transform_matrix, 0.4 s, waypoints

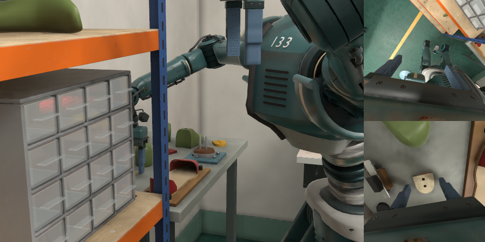R 401 -435 24, 0 0 -100, -91 41 0, 73. L 226 201 399, 0 -1 -100, 0 -100 1, 110. Base. Camera 394 908 460, -11 -97 -22, -99 11 -1
right matrix: -0.405 -0.914 0.005 0.401 -0.914 0.405 -0.001 -0.435 -0.001 -0.005 -1.000 0.024; gripper: 0.073
left matrix: 1.000 0.000 -0.002 0.226 0.000 -1.000 -0.009 0.201 -0.002 0.009 -1.000 0.399; gripper: 0.110
base: 0.000 0.000 0.000

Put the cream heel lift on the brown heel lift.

right matrix: -0.403 -0.915 0.007 0.401 -0.915 0.403 -0.001 -0.435 -0.002 -0.006 -1.000 0.013
left matrix: 1.000 0.001 0.000 0.226 0.001 -1.000 -0.001 0.201 0.000 0.001 -1.000 0.400
